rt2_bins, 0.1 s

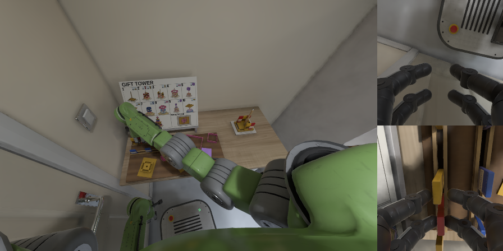R 558 159 932, 7 -1 -100, -99 12 -8, 16, tips 18 -16 147, 18 16 147, -18 11 146, -18 -10 146. L 196 191 678, 0 0 -100, -98 -20 0, 21, tips 18 18 146, 18 -18 147, -18 -18 147, -18 18 147. Base. Head -14 53. Camera 104 -16 1598, 58 -14 -80, -24 -97 0

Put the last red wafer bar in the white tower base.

0 128 128 132 128 128 128 222 128 128 128 128 128 128 128 128 128 128 128 128 128 128 128 128 128 128 213 128 128 128 128 128 128 128 128 128 128 128 128 128 128 128 128 128
